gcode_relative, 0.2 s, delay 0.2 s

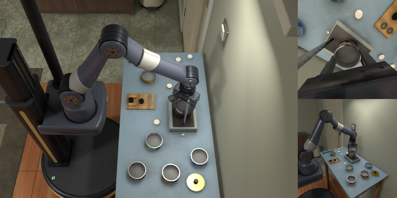R 550 -13 101, 0 0 -100, -80 59 0, 75. Base. Camera 390 -737 1284, 0 54 -84, 100 1 1

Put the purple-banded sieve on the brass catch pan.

G91 G1 X-0.2 Y0.1 Z-1.9 A0.0 B0.0 C0.0 S66.2
